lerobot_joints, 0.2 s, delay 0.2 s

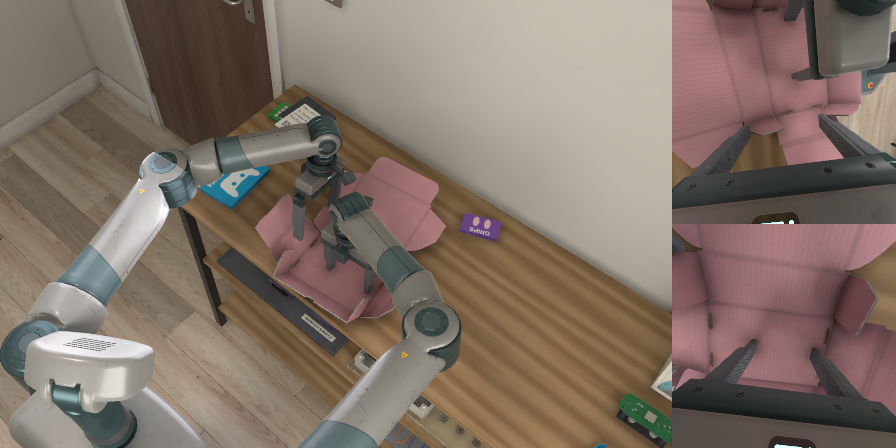R joints 91 10 -98 77 -88 83 -114, 666 8 15, 0 0 -100, 0 -100 0, 99. L joints 90 19 -87 60 95 -100 -48, 721 148 76, -16 0 -99, -99 1 16, 126. Torso joints 601. Base. Camera -5 -458 1362, 47 35 -81, 59 -81 -1
{"right_j1.pos": 90.6, "right_j2.pos": 10.3, "right_j3.pos": -97.6, "right_j4.pos": 76.6, "right_j5.pos": -88.0, "right_j6.pos": 82.7, "right_j7.pos": -114.0, "right_grip.pos": 77, "left_j1.pos": 90.2, "left_j2.pos": 18.6, "left_j3.pos": -87.2, "left_j4.pos": 59.9, "left_j5.pos": 94.9, "left_j6.pos": -99.5, "left_j7.pos": -48.4, "left_grip.pos": 98, "t1.pos": 600.9, "forward.pos": 0.0, "left.pos": 0.0, "turn_left.pos": 0.0}

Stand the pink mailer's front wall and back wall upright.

{"right_j1.pos": 89.8, "right_j2.pos": 9.6, "right_j3.pos": -98.9, "right_j4.pos": 75.6, "right_j5.pos": -88.7, "right_j6.pos": 82.3, "right_j7.pos": -114.1, "right_grip.pos": 78, "left_j1.pos": 91.2, "left_j2.pos": 22.8, "left_j3.pos": -87.5, "left_j4.pos": 70.5, "left_j5.pos": 98.8, "left_j6.pos": -101.1, "left_j7.pos": -42.0, "left_grip.pos": 97, "t1.pos": 599.7, "forward.pos": -0.2, "left.pos": -0.1, "turn_left.pos": 0.0}
